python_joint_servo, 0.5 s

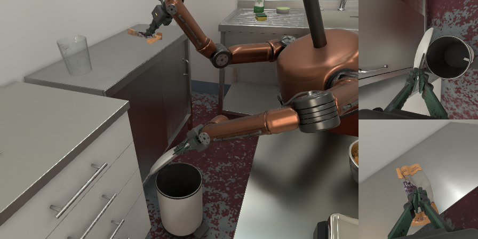R joints 113 17 9 59 -28 -109 -139, 925 -321 981, 56 -46 -69, -73 -67 -14, 3. L joints -62 147 67 87 -81 15 -91, 828 155 574, 58 -40 -71, -47 55 -69, 5. Torso joints 36. Camera 854 1012 1316, -3 -83 -56, -100 8 -6
right.servo_j([1.965, 0.304, 0.161, 1.034, -0.492, -1.901, -2.428])
right.gripper.move(0.003)
left.servo_j([-1.079, 2.568, 1.167, 1.512, -1.416, 0.263, -1.590])
left.gripper.move(0.005)
torso.move(0.036)

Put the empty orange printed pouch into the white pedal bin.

right.servo_j([1.839, 0.126, 0.096, 1.327, -0.676, -1.900, -2.259])
right.gripper.move(0.006)
left.servo_j([-1.085, 2.561, 1.169, 1.518, -1.420, 0.240, -1.587])
left.gripper.move(0.000)
